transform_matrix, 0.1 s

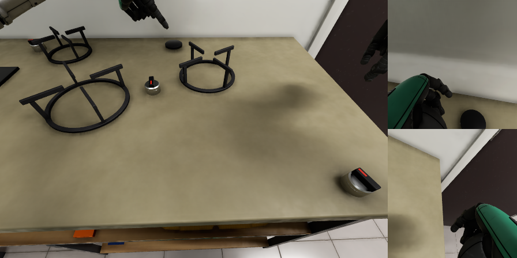R 551 -367 101, 1 1 -100, 89 -46 0, 33, tips 15 14 124, 15 79 125, 6 44 74, -10 40 66, -21 39 59. L 817 90 99, 29 -49 -82, -86 -50 0, 51, tips 16 -2 124, 15 -92 125, 6 -44 74, -10 -41 66, -21 -39 59. Base. Camera 240 -3 284, 63 -2 -77, -2 -100 1
right matrix: 0.458 0.889 0.007 0.551 0.889 -0.458 0.006 -0.367 0.008 0.003 -1.000 0.101; gripper: 0.033; thumb: 0.015 0.014 0.124; index: 0.015 0.079 0.125; middle: 0.006 0.044 0.074; ring: -0.010 0.040 0.066; little: -0.021 0.039 0.059
left matrix: 0.413 -0.864 0.287 0.817 -0.712 -0.503 -0.490 0.090 0.568 -0.002 -0.823 0.099; gripper: 0.051; thumb: 0.016 -0.002 0.124; index: 0.015 -0.092 0.125; middle: 0.006 -0.044 0.074; ring: -0.010 -0.041 0.066; little: -0.021 -0.039 0.059
base: 0.000 0.000 0.000

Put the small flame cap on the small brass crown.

right matrix: 0.458 0.889 0.007 0.551 0.889 -0.458 0.006 -0.367 0.008 0.004 -1.000 0.101; index: 0.015 0.080 0.125
left matrix: 0.413 -0.864 0.288 0.821 -0.712 -0.503 -0.490 0.085 0.568 -0.002 -0.823 0.092; thumb: 0.016 -0.001 0.124; ring: -0.010 -0.041 0.065
